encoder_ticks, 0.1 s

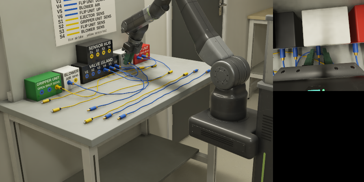R joints 0 49 66 5 41 -12, 743 -57 44, 39 6 -92, 15 -99 0, 26. Torso joints 406. Base. Camera -733 1213 589, 70 -63 -35, -68 -73 -4
2053,2608,2801,2106,2519,1908,26,406,0,0,2048

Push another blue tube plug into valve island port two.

2055,2592,2818,2107,2518,1906,26,406,0,0,2048
